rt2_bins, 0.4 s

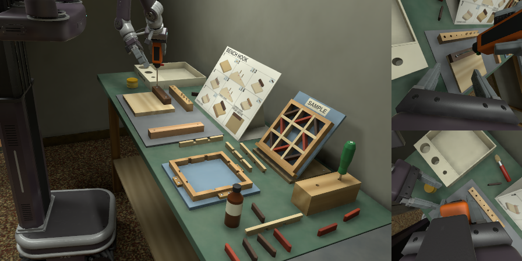R 449 155 227, 13 48 -87, 97 -26 0, 46. L 388 211 153, 44 -55 -71, -31 -84 45, 75. Base. Camera 318 -1434 637, 18 87 -45, 98 -17 6

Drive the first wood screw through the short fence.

0 128 128 128 129 127 128 157 128 128 128 128 128 128 53 128 128 128
